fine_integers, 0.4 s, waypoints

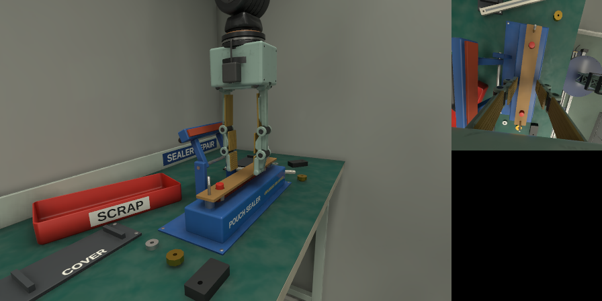R 649 -46 107, -1 1 -100, -100 0 1, 54. Camera 404 424 257, 52 -82 -23, -85 -53 -3
64868,-4630,10732,22254,-22170,-288,5432

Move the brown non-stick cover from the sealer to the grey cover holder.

65001,-4820,9374,22252,-22146,-28,5432
